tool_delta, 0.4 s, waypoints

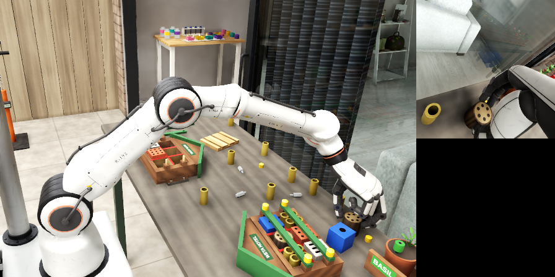R 453 662 869, 1 100 -1, 89 -1 -46, 49, tips 21 30 176, 34 100 178, 9 100 178, -14 57 94, -30 55 85. Base. Camera 720, 2 44 90, 100 -4 0

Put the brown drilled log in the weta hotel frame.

R500500499501500501481t502523496i499489498m500491497r500500494l501501494 B500500500
